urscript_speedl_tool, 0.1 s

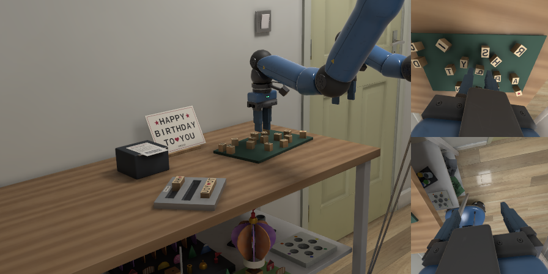R 516 408 1910, 0 100 0, 75 0 66, 94. L 176 440 1658, 0 100 -1, 79 0 62, 28. Base. Camera 505, -1 27 96, 100 4 0

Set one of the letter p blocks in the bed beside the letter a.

speedl(in_tool([0.000, 0.000, 0.000, 0.00, 0.00, 0.00]), a=5) # right
rq_move(0) # right
speedl(in_tool([0.000, 0.000, 0.000, 0.00, 0.00, 0.00]), a=5) # left
rq_move(178) # left
set_base([0.000, 0.000, 0.00])
